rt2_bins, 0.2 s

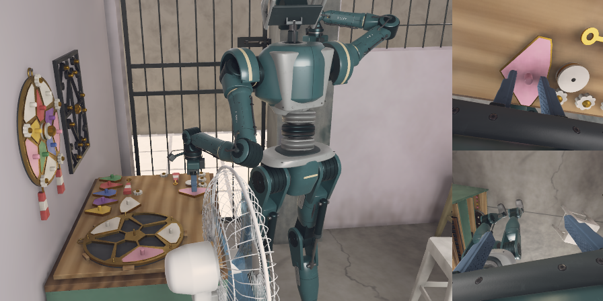R 285 -304 455, 0 0 -100, 0 -100 0, 110. L 133 367 45, 0 0 -100, 92 -39 0, 34. Base. Camera -1289 934 753, 84 -42 -34, -45 -89 -1

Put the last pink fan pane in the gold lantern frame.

0 128 128 128 128 128 128 0 128 128 125 128 128 128 175 128 128 128
